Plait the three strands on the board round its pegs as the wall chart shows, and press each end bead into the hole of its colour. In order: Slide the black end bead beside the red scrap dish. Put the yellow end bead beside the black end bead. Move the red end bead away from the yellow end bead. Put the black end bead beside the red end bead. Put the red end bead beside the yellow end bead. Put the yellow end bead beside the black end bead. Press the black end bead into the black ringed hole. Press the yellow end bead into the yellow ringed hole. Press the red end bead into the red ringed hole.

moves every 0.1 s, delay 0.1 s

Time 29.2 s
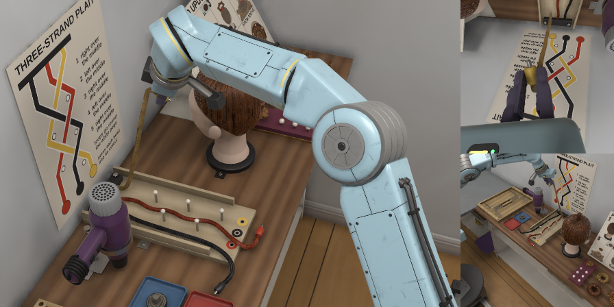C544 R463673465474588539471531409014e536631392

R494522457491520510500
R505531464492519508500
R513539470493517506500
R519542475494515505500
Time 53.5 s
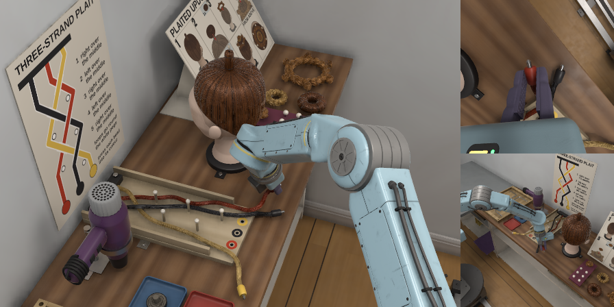C544 R520749481525593528557510418014e547657412

R475459478505519520500
R472459482504517518500
R469459487502515517500
R467460491501513516500
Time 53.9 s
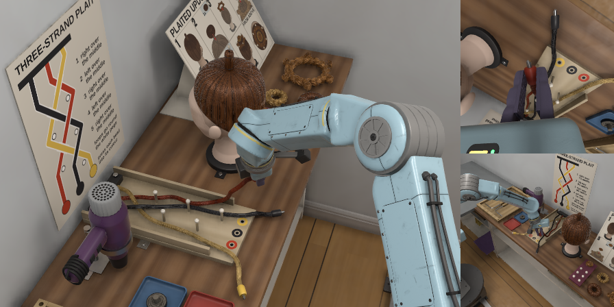C544 R508730472504595532526530408014e553641404

R466459493501512515500
R465459493501511514500
R466460493501511514500
R465462490502513515500e495487487
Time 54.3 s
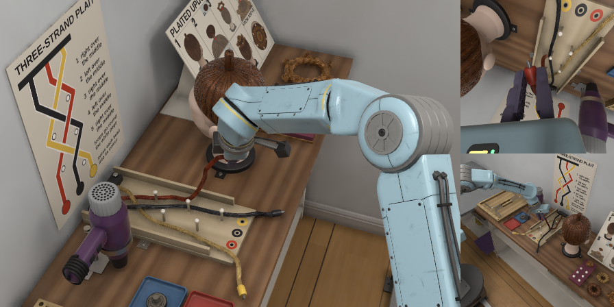C544 R493712468489593534501535406014e552634398

R464467483501515515500
R467484471497518513500
R471500462494520513500
R482516458493519511500
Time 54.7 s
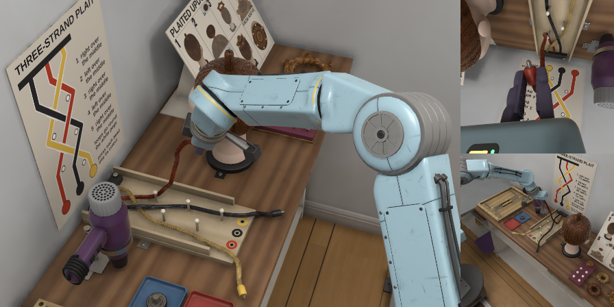C544 R478700461477589539472532410014e548627391

R493526458492518509500
R502532461493516506500
R508536465493513503500
R513539471490511498500e493504503
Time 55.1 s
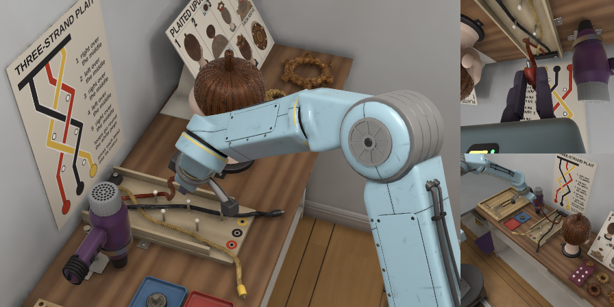C544 R473710442475590536444517419014e543622384

R516540477486509492500
R520541484483506485500
R523540490480503481500
R528534500481500481500
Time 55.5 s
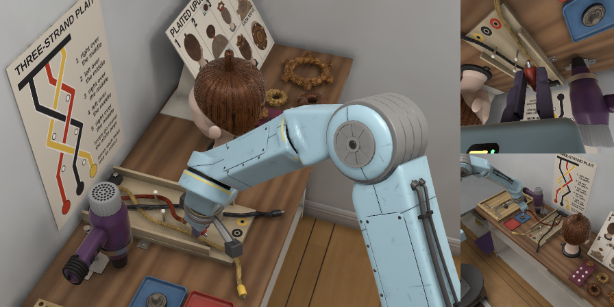C544 R480727432489597520435509425014e539627388

R532527509484498483500
R535521516487496485500
R535517520490495488500
R531517515492497490500
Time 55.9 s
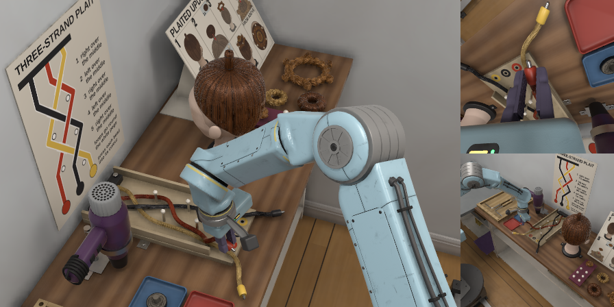C544 R494740435514599495438505422014e538640399

R525521508492500490500
R516525500492503491500e496526514
R510526494492505493500
R507525491492505494500
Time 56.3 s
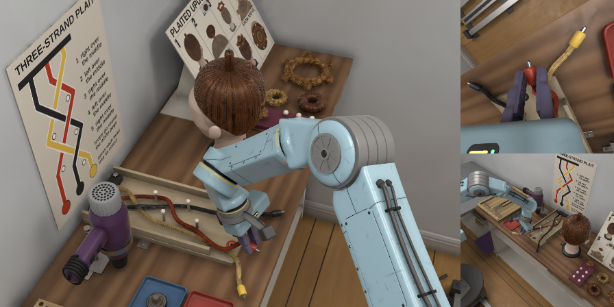C544 R505749438528594482439503421014e537650406

R503522492494504495500
R502518495497503497500
R501513498
R500507499
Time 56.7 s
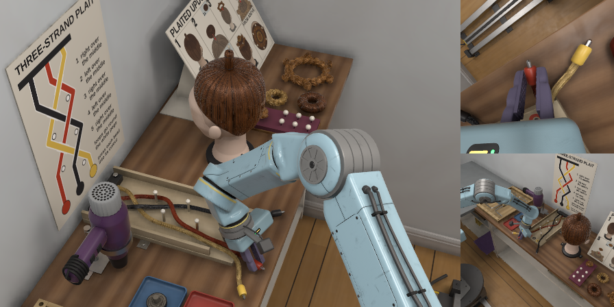C544 R507759435533590472434500425014e535659409

R499502500500500500510
R499499499500500500507
hold
R499500499
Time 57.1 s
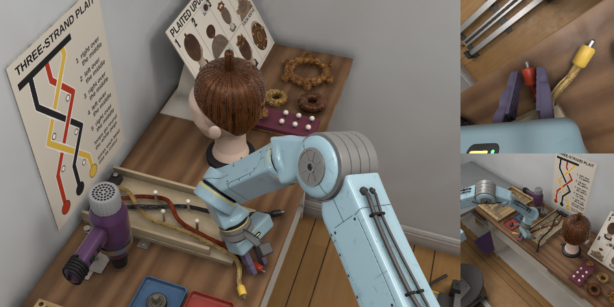C544 R506761435533590471434500425023e534660410

hold
hold
hold
hold
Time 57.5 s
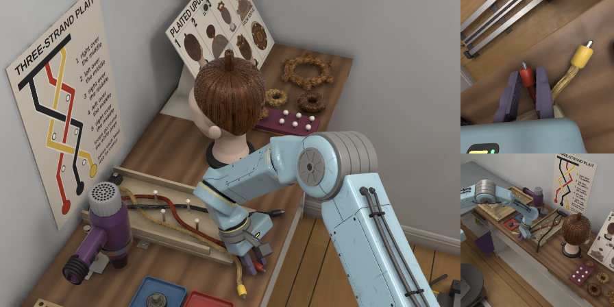C544 R506761434533590472434500425022e534660410

hold
R499493501
R497485501501502501500
R493483495508508508500
R490486488515515515503
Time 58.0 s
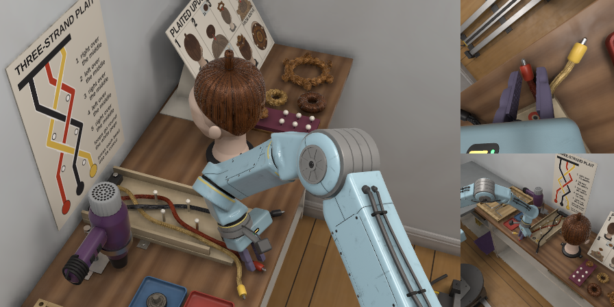C544 R505757435530591473432501427022e534658409

R490490485518517517500
R490496485518517515500
R491498485518516513503
R494498489514512510500
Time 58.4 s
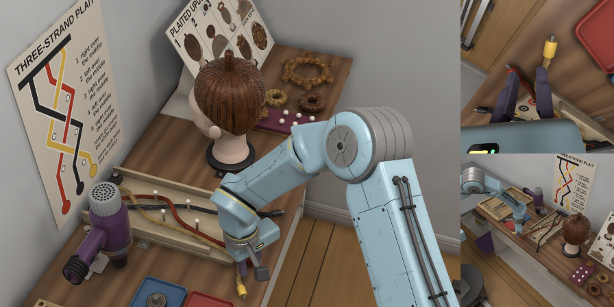C544 R501754428504600495416501446026e542642402

R496498493510509506500e491484485
R497499495508507504500
R497499495507505503500
R497499495507505503500
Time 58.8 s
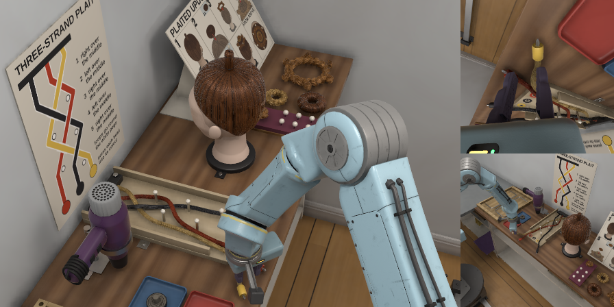C544 R499753425496599511409501458028e537634395

R498499496508506503500
R498499495508506503500
R497500494507506503500
R497500494507506503500
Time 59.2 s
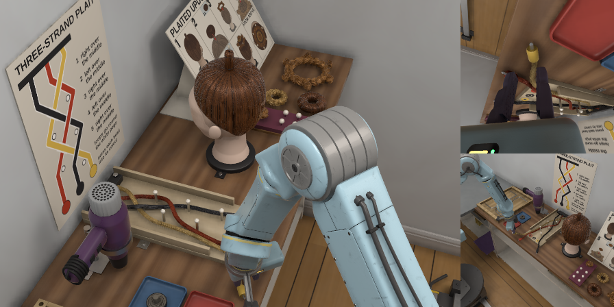C544 R498753423492597523406501466028e525630385

R498500495507506503500
R498498495507505502500
R498498496507505501500
R497498497507504501500
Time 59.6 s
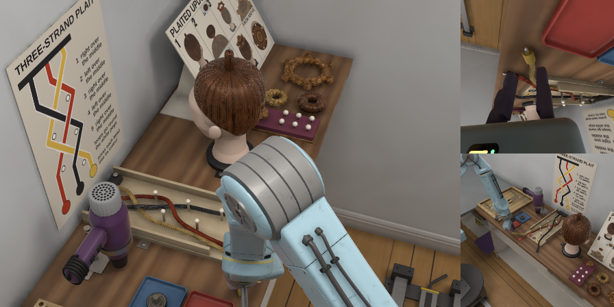C544 R497752420491594534403500474028e507630371

R498499499504502501500
hold
R501500500
hold
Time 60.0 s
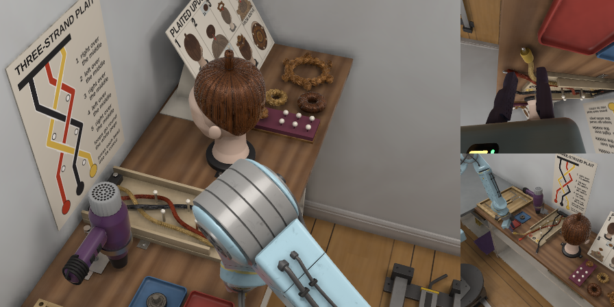C544 R496752420491592538403500477028e499632364

R500502500
R500506502
R500511503
R501516504e485517502
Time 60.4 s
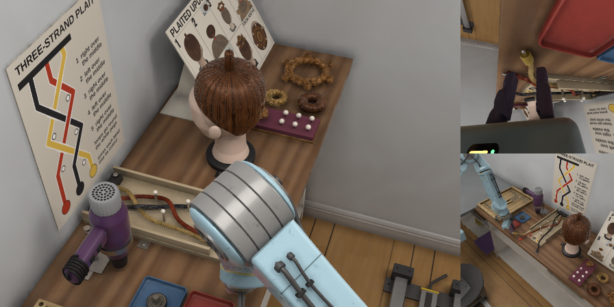C544 R496754420491592538403500477028e498633364

R500517504e484519502
R499514503e489515503
R500509502e493510502
R500504500e497504501
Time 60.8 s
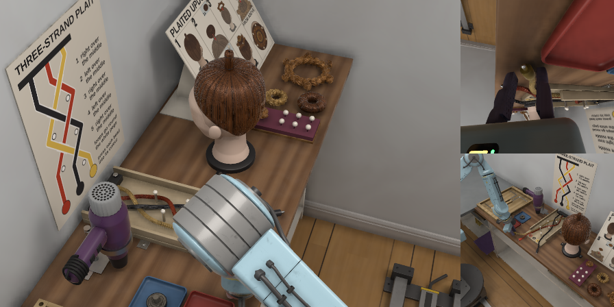C544 R496760422491592538403500477028e492641366

R501501500501500500482e499501500
R503500501e500500501
R503500501e501500501
Re501500501
